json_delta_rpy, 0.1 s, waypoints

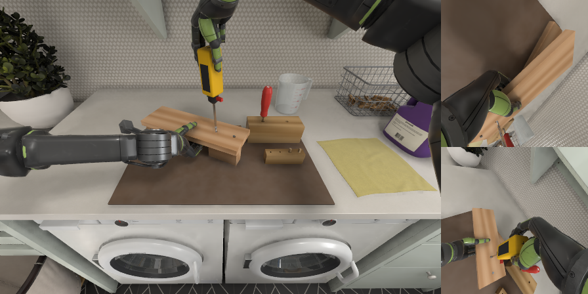R 557 33 300, 2 -1 -100, 91 42 1, 33, tips 0 19 122, 24 64 124, 8 71 125, -11 44 55, -22 42 50. L 587 89 93, 91 -41 2, -10 -18 98, 13, tips 13 -32 124, 20 -61 125, 5 -58 124, -12 -55 121, -27 -56 109. Base. Head 0 41. Camera 106 2 438, 75 0 -66, 0 -100 0

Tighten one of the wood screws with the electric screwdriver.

{"right": {"position": {"x": 1.7, "y": -1.7, "z": -13.4}, "rotation": {"roll": -0.1, "pitch": 0.3, "yaw": -0.3}, "grip": 0.18, "thumb": {"thumb_x": 16.9, "thumb_y": 39.4, "thumb_z": -11.8}, "index": {"index_x": -1.9, "index_y": -12.5, "index_z": -4.7}, "middle": {"middle_x": -2.4, "middle_y": -17.5, "middle_z": -6.3}, "ring": {"ring_x": 0.9, "ring_y": -1.4, "ring_z": 0.5}, "little": {"little_x": 0.4, "little_y": 0.0, "little_z": 0.3}}, "left": {"position": {"x": -0.4, "y": -1.5, "z": 0.4}, "rotation": {"roll": -0.4, "pitch": 0.1, "yaw": -0.1}, "grip": 0.01, "thumb": {"thumb_x": -2.0, "thumb_y": -24.3, "thumb_z": -9.8}, "index": {"index_x": -0.7, "index_y": 23.3, "index_z": -10.9}, "middle": {"middle_x": -0.8, "middle_y": 4.6, "middle_z": -1.9}, "ring": {"ring_x": -0.6, "ring_y": 1.1, "ring_z": -0.1}, "little": {"little_x": 0.0, "little_y": 0.1, "little_z": 0.0}}, "base": {"forward": -0.5, "left": 0.0, "turn_left": 0.0}, "head": {"pan": -0.2, "tilt": 0.0}}
